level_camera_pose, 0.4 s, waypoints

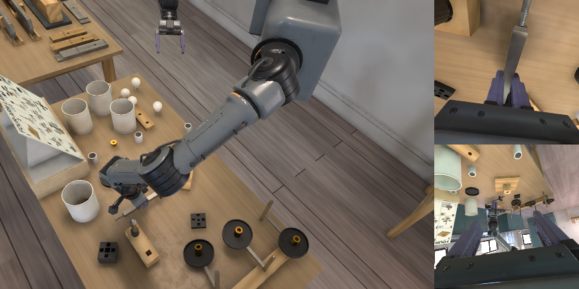R -103 797 1148, 11 62 -78, 99 0 14, 94. L -153 1092 570, 21 96 18, -65 0 76, 15. Base. Camera 1145, 10 77 63, 99 -12 0
R474699537511562422599500514094 L462773393521596518435500576015 B500500500

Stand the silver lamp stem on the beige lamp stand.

L466764399500600500473500596000
